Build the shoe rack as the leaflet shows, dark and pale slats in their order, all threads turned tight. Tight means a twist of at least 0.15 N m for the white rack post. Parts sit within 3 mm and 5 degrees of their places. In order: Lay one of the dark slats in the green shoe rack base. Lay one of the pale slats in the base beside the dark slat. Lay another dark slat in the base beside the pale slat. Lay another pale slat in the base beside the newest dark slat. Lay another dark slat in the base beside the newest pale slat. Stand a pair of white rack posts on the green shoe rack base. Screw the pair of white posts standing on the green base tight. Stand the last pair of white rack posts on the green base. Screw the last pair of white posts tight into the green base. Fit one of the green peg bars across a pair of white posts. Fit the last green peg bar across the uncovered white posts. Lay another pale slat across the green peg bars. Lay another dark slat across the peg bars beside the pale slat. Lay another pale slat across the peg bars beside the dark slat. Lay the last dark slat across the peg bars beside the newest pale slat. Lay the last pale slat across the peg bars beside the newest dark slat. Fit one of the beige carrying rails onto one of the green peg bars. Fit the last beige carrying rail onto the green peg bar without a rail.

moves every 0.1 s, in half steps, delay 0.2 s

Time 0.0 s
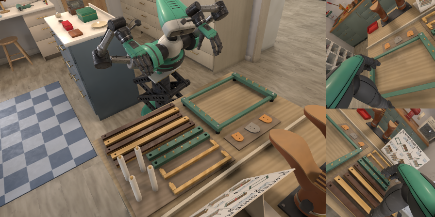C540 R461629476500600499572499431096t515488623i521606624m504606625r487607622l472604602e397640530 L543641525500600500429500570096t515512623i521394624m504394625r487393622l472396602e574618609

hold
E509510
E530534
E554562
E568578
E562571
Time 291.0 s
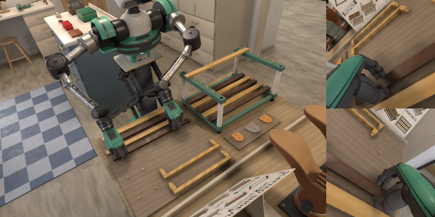C540 R428705413501600498552498415023t515528624i524565626m507566625r490540562l479540555e356624487 L489704451500600499449501586023t515472624i524434625m506434625r490460561l479460555e525629539

R506406509m499492497r500501497l500500498 L506406506m500508497r500499498l500499498e524452507
R511396509 L509396508e526444508
R513390509 L511390509e525444510
R512392511t502518495r499501499l500501499 L511390509r499499499l500499499e521448512
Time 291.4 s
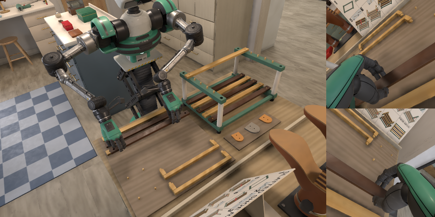C540 R429690414501600498552498415023t515528624i524565626m506566625r491540559l479540553e352620489 L489690452500600499448501586023t515472624i524434625m506434625r490460558l479460552e529622540

R513390509 L512388508e517446514
R515390510 L513390509e514446514
R517394514r500501499l500501499 L515396513r500499499
R524404518502500501500 L522404517
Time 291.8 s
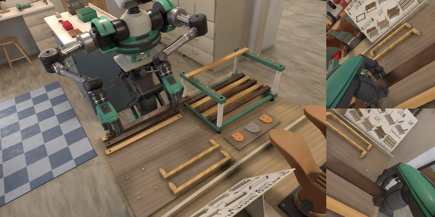C540 R431666416501600498552497415023t515528624i524565626m506566625r490542557l479541552e351616490 L492666453500600499449501586023t515472624i524434625m506434625r490458557l478458551e534610542

R543430529 L540428530
R560456543 L558456543
R577480557502498501500e534490475 L576480556e563492564
R587492564 L587494564502500501500e567498576
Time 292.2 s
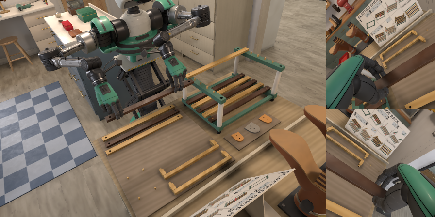C540 R437646420501600498552498415023t515527624i524565626m506566625r490543556l478542551e353613488 L497646458500600499449501586023t515472624i524434625m506434625r490458556l478458551e539602547

R592500567 L590500567e562504580
R591500566500498500500 L590500567e557508587
R591500566 L588502566502498501500e549510586
R590500567 L588500566e542508591
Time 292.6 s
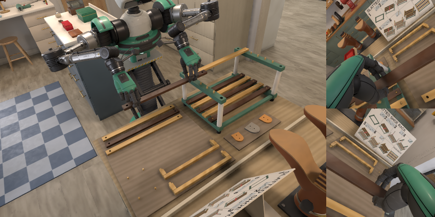C540 R455644433501600499552499415023t515527624i524565626m506565625r490543556l478542551e362612482 L516644470500600499448501586023t515472624i524434625m506434625r490458556l478458551e553601562

R590498567 L590500567
R591500566500498500500 L590502567
R591500566 L590502567
R590500567e594492486 L588500566
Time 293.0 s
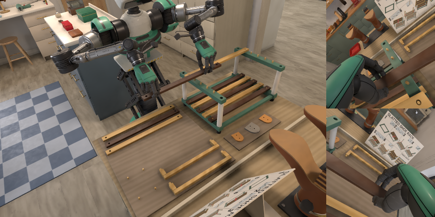C540 R475644446501600499553499415023t515527624i524565626m506565625r490543556l478542551e377611474 L535643484500600499448501585023t514472624i524435625m506434625r490458556l478458551e563603581

R590498567e597488493 L588500566
R591498566e595488499 L588500566
R591500566e599492506 L587502568
R591500566e599492514 L588500566
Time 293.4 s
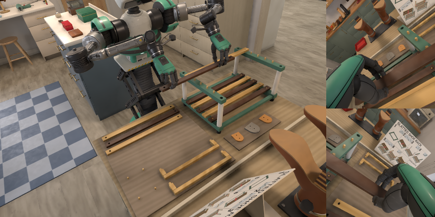C540 R495644460501600499553499415023t515527624i524565626m506565625r490543556l478542551e397609471 L555643497500600499447501585023t514472624i524435625m506434625r490458556l478458551e567606601

R591500566e599492521 L588500566500498500500
R587500564e595494527 L586502565
R576504556e579496529 L576506556
R561506546 L561510546
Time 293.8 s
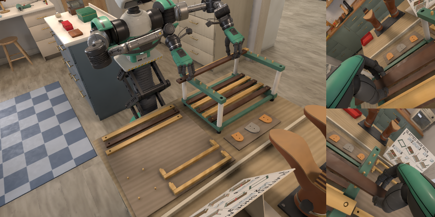C540 R515644474500600499553499415023t515527624i524565626m506565625r490543556l478542551e419607473 L575643512501600499447501585023t514472624i524435625m506434625r490458556l478458551e566609617

R537510527 L536512529
R518510512 L515510513
R505506503501498498500 L503508502
R500502500
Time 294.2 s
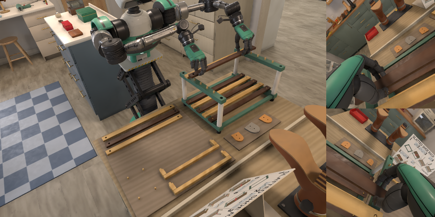C540 R528646484500600499553499416023t515527624i524565626m506565625r490543556l478542551e433607478 L589645521500600499447501585023t514472624i524435625m506434625r490458556l478458551e564611626

hold
hold
R500506500 L499512502
R498512499 L499520502
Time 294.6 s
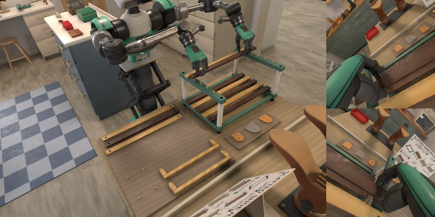C540 R529647484501600500554499416023t515527624i524565626m506565625r490543556l478542551e434608478 L589646522501600499447501584023t514472624i524435625m506434625r490458556l478458551e563611626

R498512499 L499520502
R498510499 L497514501
R498510499 L499512502
R498510499 L500510500
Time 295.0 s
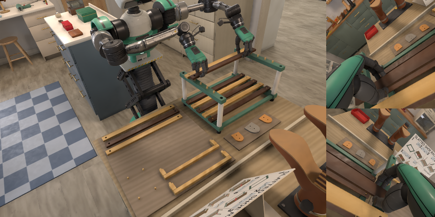C540 R529649484501600500554499416023t515527624i524565626m506565625r490543556l478542551e433609478 L589649522501600499447501585023t515472624i524434625m506434625r490458556l478458551e563611627

R500510500 L500510500
R500510500 L500510500
L500506500
hold
